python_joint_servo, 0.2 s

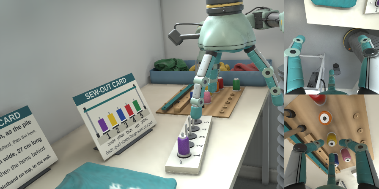R joints 91 99 -96 100 -123 103 60, 288 -611 100, 0 1 -100, 3 100 1, 45, tips 0 -31 146, 27 15 147, -26 15 146. L joints 115 42 -98 73 -121 130 -105, 554 317 322, 0 0 -100, 0 -100 0, 142, tips 0 82 147, 71 -41 147, -71 -41 147. Torso joints 322. Camera 753 822 506, -9 -95 -29, -99 12 -11
right.servo_j([1.584, 1.736, -1.674, 1.739, -2.142, 1.791, 1.050])
right.gripper.move(0.045)
right.move_thumb(0.000, -0.031, 0.146)
right.move_index(0.027, 0.015, 0.147)
right.move_middle(-0.026, 0.015, 0.146)
left.servo_j([2.010, 0.725, -1.719, 1.274, -2.117, 2.268, -1.832])
left.gripper.move(0.142)
left.move_thumb(0.000, 0.082, 0.147)
left.move_index(0.071, -0.041, 0.147)
left.move_middle(-0.071, -0.041, 0.147)
torso.move(0.322)

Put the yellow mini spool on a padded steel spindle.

right.servo_j([1.580, 1.738, -1.684, 1.740, -2.139, 1.770, 1.060])
right.gripper.move(0.046)
right.move_thumb(0.000, -0.030, 0.146)
right.move_index(0.026, 0.015, 0.147)
left.servo_j([2.010, 0.726, -1.718, 1.276, -2.118, 2.268, -1.832])
